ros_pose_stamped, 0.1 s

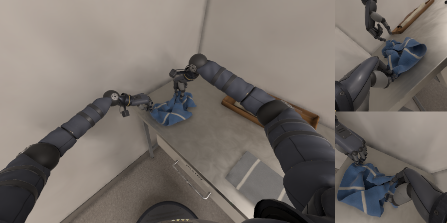R 636 -149 973, -18 1 -98, 93 32 -17, 15, tips 15 26 124, 15 68 125, 6 44 74, -10 40 66, -21 39 60. L 633 18 888, 12 -29 -95, -34 89 -31, 0, tips 13 -45 123, 22 -51 126, 3 -48 124, -13 -47 122, -27 -49 109. Base. Head -8 49. Camera 127 -12 1438, 65 -10 -75, -15 -99 0
right_pose: {position: {x: 0.6355, y: -0.1494, z: 0.9731}, orientation: {x: -0.581, y: -0.809, z: 0.049, w: 0.075}}
right_gripper: {position: 0.0153}
right_thumb: {thumb_x: 0.0150, thumb_y: 0.0256, thumb_z: 0.1243}
right_index: {index_x: 0.0153, index_y: 0.0682, index_z: 0.1253}
right_middle: {middle_x: 0.0064, middle_y: 0.0436, middle_z: 0.0743}
right_ring: {ring_x: -0.0097, ring_y: 0.0401, ring_z: 0.0661}
right_little: {little_x: -0.0213, little_y: 0.0392, little_z: 0.0597}
left_pose: {position: {x: 0.6326, y: 0.0179, z: 0.8876}, orientation: {x: -0.181, y: 0.970, z: -0.156, w: 0.033}}
left_gripper: {position: 0.0000}
left_thumb: {thumb_x: 0.0132, thumb_y: -0.0455, thumb_z: 0.1228}
left_index: {index_x: 0.0217, index_y: -0.0507, index_z: 0.1258}
left_middle: {middle_x: 0.0032, middle_y: -0.0477, middle_z: 0.1245}
left_ring: {ring_x: -0.0127, ring_y: -0.0467, ring_z: 0.1215}
left_little: {little_x: -0.0273, little_y: -0.0488, little_z: 0.1094}
base: {forward: 0.0000, left: 0.0000, turn_left: 0.000}
head: {pan: -0.148, tilt: 0.851}

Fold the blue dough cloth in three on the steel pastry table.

right_pose: {position: {x: 0.6332, y: -0.1457, z: 0.9716}, orientation: {x: -0.527, y: -0.844, z: 0.071, w: 0.068}}
right_gripper: {position: 0.0154}
right_thumb: {thumb_x: 0.0152, thumb_y: 0.0255, thumb_z: 0.1243}
right_index: {index_x: 0.0152, index_y: 0.0679, index_z: 0.1253}
right_middle: {middle_x: 0.0063, middle_y: 0.0429, middle_z: 0.0743}
right_ring: {ring_x: -0.0098, ring_y: 0.0395, ring_z: 0.0660}
right_little: {little_x: -0.0215, little_y: 0.0387, little_z: 0.0591}
left_pose: {position: {x: 0.6321, y: 0.0188, z: 0.8887}, orientation: {x: -0.189, y: 0.963, z: -0.185, w: 0.040}}
left_thumb: {thumb_x: 0.0182, thumb_y: -0.0707, thumb_z: 0.1099}
left_index: {index_x: 0.0191, index_y: -0.0329, index_z: 0.1175}
left_middle: {middle_x: 0.0043, middle_y: -0.0417, middle_z: 0.1210}
left_ring: {ring_x: -0.0127, ring_y: -0.0475, ring_z: 0.1215}
left_little: {little_x: -0.0272, little_y: -0.0491, little_z: 0.1092}
base: {forward: 0.0003, left: 0.0000, turn_left: 0.000}
